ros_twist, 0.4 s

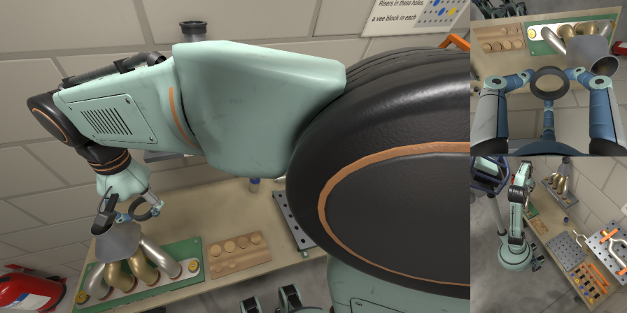R 310 352 1083, -3 1 -100, 57 82 -1, 50, tips 0 -32 146, 30 17 146, -28 16 146. Base. Head -14 45. Camera 55 190 1461, 69 -18 -70, -25 -97 0

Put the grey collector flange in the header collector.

twist: {linear: {x: -0.024, y: 0.196, z: 0.063}, angular: {x: -0.02, y: -0.01, z: 0.14}}
gripper: {position: 0.036}
thumb: {thumb_x: 0.000, thumb_y: 0.000, thumb_z: 0.000}
index: {index_x: 0.000, index_y: 0.000, index_z: 0.000}
middle: {middle_x: 0.000, middle_y: 0.000, middle_z: 0.000}
cmd_vel: {linear: {x: 0.000, y: 0.000}, angular: {z: 0.000}}
head: {pan: 0.00, tilt: 0.00}
